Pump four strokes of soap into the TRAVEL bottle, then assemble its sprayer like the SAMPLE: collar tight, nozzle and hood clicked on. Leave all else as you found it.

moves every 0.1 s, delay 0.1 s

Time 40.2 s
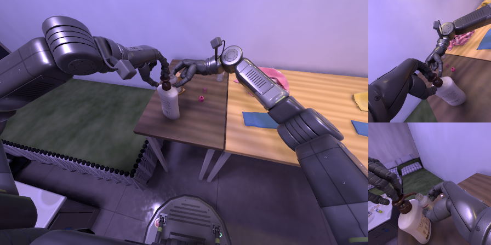C554 R488578358426555461447489584028t515524624i523567626m505567625r490543556l478542551e577571292 L478562340521594527441534426028t515475624i523432625m506431625r490460566l479461560e382549288

Li501500500m500502502
hold
Lm500502502
hold
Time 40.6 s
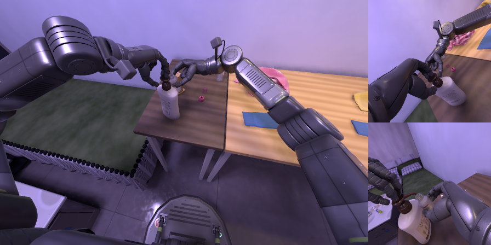C554 R488578358426555461447489584028t515524624i523567626m505567625r490543556l478542551e577571292 L478562340520594527441534426028t515475624i524432625m506431625r490460566l479461560e382549288

Li500501500
hold
hold
Lm500502502
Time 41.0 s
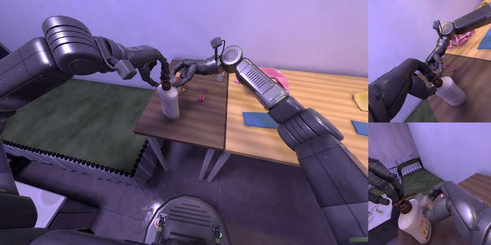C554 R488578358426555461447489584028t515524624i523567626m505567625r490543556l478542551e577571292 L478562340520594527441534426028t515475624i524432625m506431625r490460566l479461560e382549288

L501511499i499501500
L501513499
L501515499
hold
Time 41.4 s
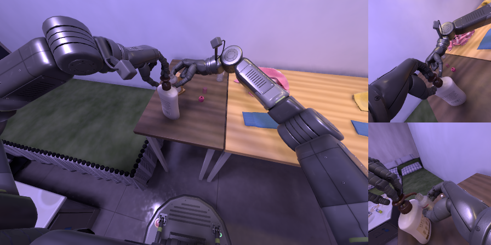C554 R488578358426555461447489584028t515524624i523567626m505567625r490543556l478542551e577571292 L478562341521594527441534427028t515475624i524432625m506432625r490460566l479461560e382549288

hold
hold
L501505499
L501496499
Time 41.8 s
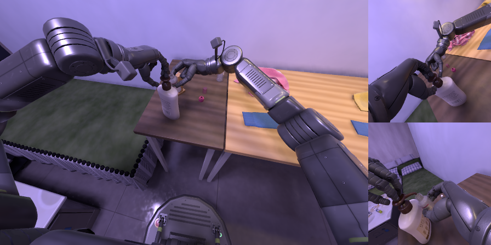C554 R488578358426555461447489584028t515524624i523567626m505567625r490543556l478542551e577571292 L478562340521594527441534427028t515475624i524432625m506431625r490460566l479461560e382549288

L501490499i500499500m500502502
L501489499i500499500
L501493499
Lm500499500
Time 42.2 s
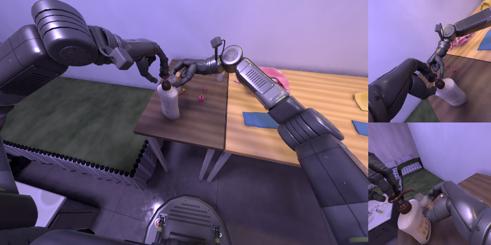C554 R488578358426555461447489584028t515524624i523567626m505567625r490543556l478542551e577571291 L478557340519595525441531426027t515475624i523432625m506433627r490460566l479461560e383546289

L501498498m500499498
L501499498
L501507498m500499499
L501516499
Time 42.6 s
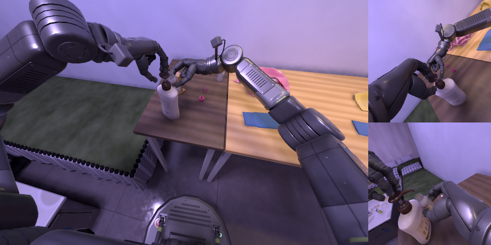C554 R488577358426555461447489584028t515524624i523567626m505567625r490543556l478542551e578571291 L478557340519595524441531426028t515475624i523432625m506432625r490460566l479461560e383547289

L500520499
Rt502530490 L500523499
L501519500
L501514500
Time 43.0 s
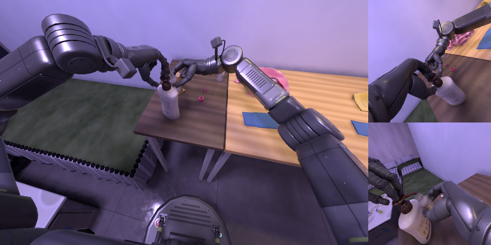C554 R488578358426555462447489584029t515524624i523567626m505567625r490543556l478542551e577571292 L478562340521594527441534427029t515475624i523431625m506431624r490460566l479461560e382550288

L501505500i500502500
L501495500
L501489500m500501502e504490504
L501489499
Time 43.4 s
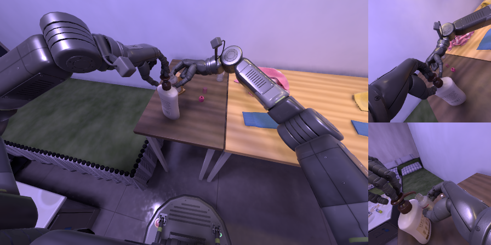C554 R488578358426555461447489584028t514524624i523567626m505567625r490543556l478542551e577571292 L478559340520595525441532426028t515475624i524432625m506432624r490460566l479461560e383547289

L501493498
L501496499
Li500499500m500500499
L501499498
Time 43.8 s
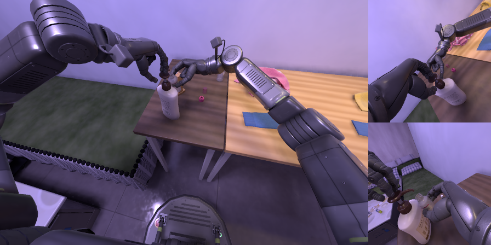C554 R488578358426555461447489584028t514524624i523567626m505567625r490543556l478542551e578571291 L478557340519595524441531426027t515475624i523432625m506432626r490460566l479461560e383546289

L501507498
L500516499
L500521499
L500523499
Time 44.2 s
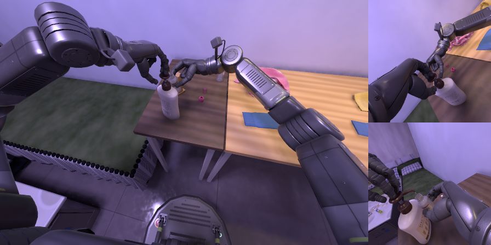C554 R488578358426555462447489584028t514524624i523567626m505567625r490543556l478542551e577571292 L478560340520595525441532426028t515475624i523431625m506431625r490460566l479461560e382548288

L501519500i500501500
L501513500
L501505500
L501495500m500501502
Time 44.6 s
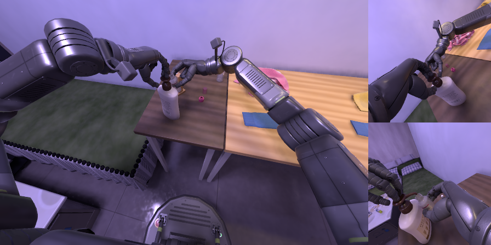C554 R488578358426555461447489584028t514524624i523567626m505567625r490543556l478542551e577571292 L478562340521594527441534426029t515475624i523431625m506431624r490460566l479461560e382549288

L501489500
L501489499i500501500m500501502
L501493498
Rt504530490i498481494
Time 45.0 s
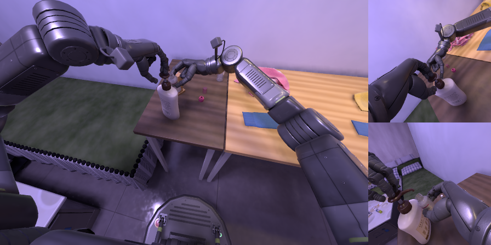C554 R488578358426555461447489584028t514524624i523567626m505567625r490543556l478542551e577571291 L478557340519595524441531426028t515475624i523432625m506432626r490460566l479461560e383547289

Lm500500499
L501500499
L501508499m500499499
L500516499
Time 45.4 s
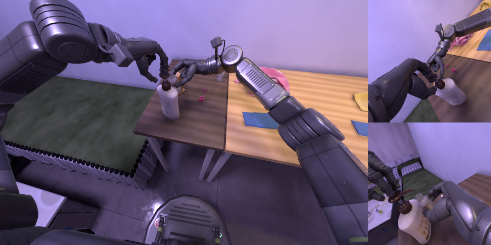C554 R488578358426555461447489584028t515524624i523567626m505567625r490543556l478542551e578571291 L478558340519595524441531426027t515475624i524432625m506432625r490460566l479461560e383547289

L500520499
L500522499
L501519499
Lm500501501
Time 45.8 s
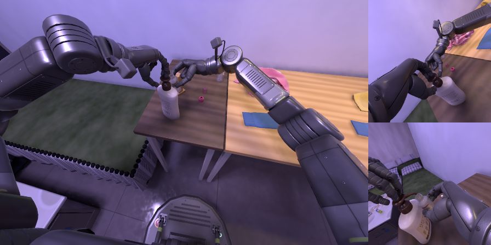C554 R488578358426555461447489584028t515524624i523567626m505567625r490543556l478542551e577571292 L478562340521594527441534426029t515475624i524431625m506431624r490460566l479461560e382550288

L501515500
Li500501501m500501502
Lm500502502
Li500501501
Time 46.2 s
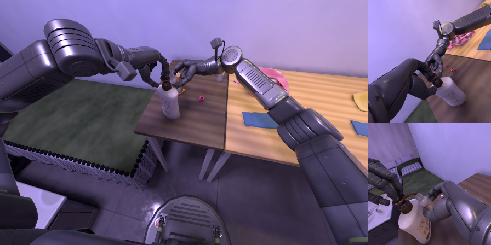C554 R488578358426555461447489584028t515524624i523567626m505567625r490543556l478542551e577571292 L478562341521594527441535427029t515475624i524431625m506431625r490460566l479461560e382550288

Li500502500
hold
hold
hold
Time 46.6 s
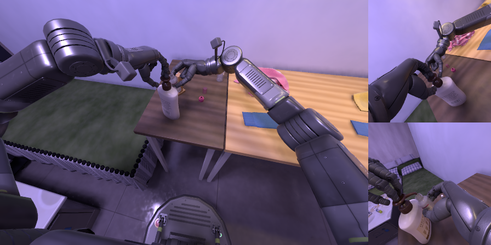C554 R488578358426555461447489584028t515524624i523567626m505567625r490543556l478542551e577571292 L478562341521594527441535427028t515475624i524432625m506431625r490460566l479461560e382550288

Lm499502502
hold
L501514500
L501509500
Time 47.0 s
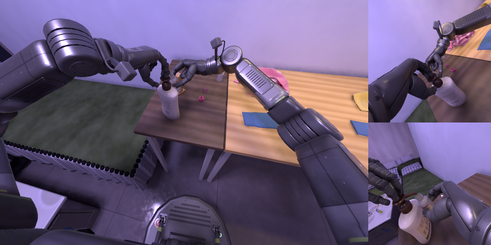C554 R488578358426555461447489584028t515524624i523567626m505567625r490543556l478542551e577571292 L478562341521594528441535427028t515475624i523432625m506431625r490460566l479461560e382550288

L501503500i501501500e502495503
L500498500m500501502
R501499500 L500494499
R506500505 L500492499i500499500
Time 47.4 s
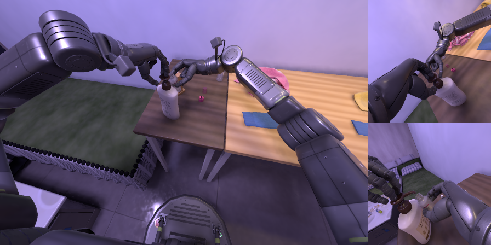C554 R488578358426555461447489584028t515524624i523567626m505567625r490543556l478542551e577571292 L478559340520595526441532426027t515475624i524433625m506433626r490460566l479461560e382547288

R511501510500501501500 L501489499
R514499506500506502500 L501483500499500501500m500500501
R514497497499512503500e528505488 L501476504501501501500m500499499
R514495488498516504500m501487496e538505483 L503479519506505502500
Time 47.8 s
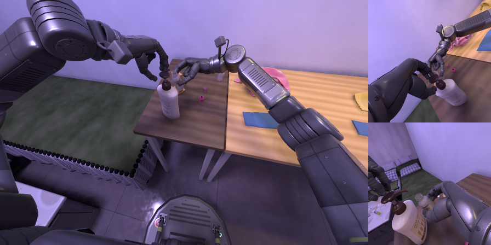C555 R493578361423554466453488587028t515524624i523567626m505567625r490543556l478542551e583572289 L478553340519595524440531426028t515475624i524432625m506432627r490460566l479461560e385544290

R512495482498517506500e540503480 L504487536509508504500
R513501482498517506500e539500478 L505499547508509505500m500500499
R517506483498517506500e536497478 L507507549504509506500
R521511485497517506500 L509516546497507507500
